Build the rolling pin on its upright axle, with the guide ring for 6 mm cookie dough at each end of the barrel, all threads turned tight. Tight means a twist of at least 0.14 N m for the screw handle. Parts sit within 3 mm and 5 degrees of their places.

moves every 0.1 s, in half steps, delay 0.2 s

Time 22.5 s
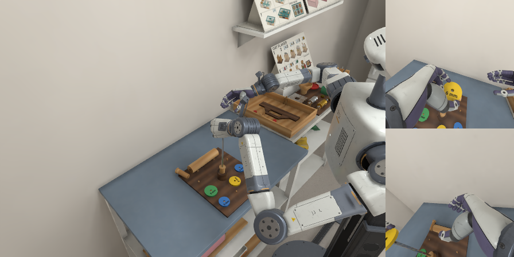C537 R535670515442555440428500570067t515506625i521588626m504588625r488589622l472591609e659649552 L522665469518570569597500474034t515488624i515421625m506456567r490458559l479460554e551677360

L497504499502500499500
L497508497503500497500
L496510495503500497500
L499510496503500497500
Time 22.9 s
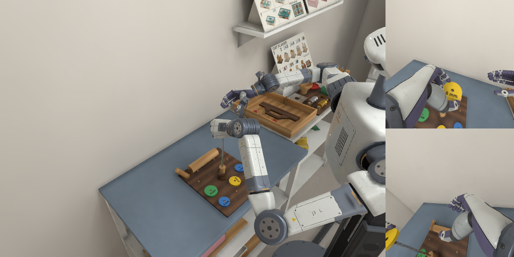C537 R535670515442555440428500570067t515506625i521588626m504588625r488589622l472591609e660649552 L522666469519569570597499474034t515488624i515421625m506456567r490458559l479460554e551678359

L500510500
L501508502
L501506502
L500506500
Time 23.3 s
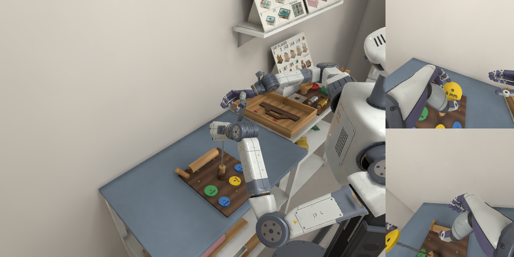C537 R535670515442555440428500570067t515506625i521588626m504588625r488589622l472591609e660649552 L522668468520568571597498474034t515488624i515421625m506456567r490458559l479460554e552680359

L500506500
L500506500
L500508500
L500510500
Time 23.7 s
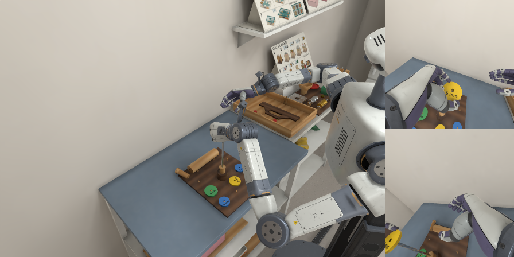C537 R535670515442555440428500570067t515506625i521588626m504588625r488589622l472591609e660649552 L522669468520568571597498474034t515488624i515421625m506456567r490458559l479460554e553680358

L499510498
Lt502493500
hold
hold
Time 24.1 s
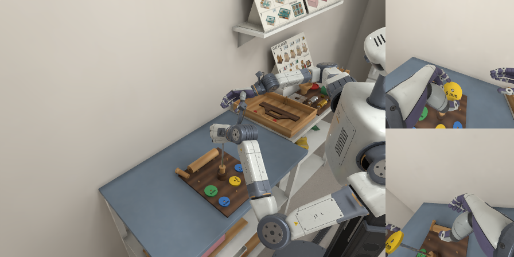C537 R535670515442555440428500570067t515506625i521588626m504588625r488589622l472591609e660649552 L522671468520568571597498474034t515488624i515421625m506456567r490458559l479460554e554681358

L500524500
L500550500
L500578500t499494500
L500588500
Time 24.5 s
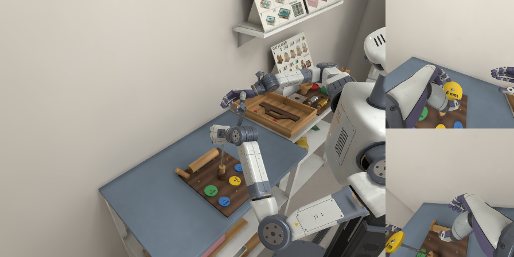C537 R535670515442555440428500570067t515506625i521588626m504588625r488589622l472591609e660649552 L522675468520568571597498474034t517488625i515421625m506456567r490458559l479460554e555683357

L500596500e534534483
L500596500e532530484
L500596500e532528488
L500596500e533530492
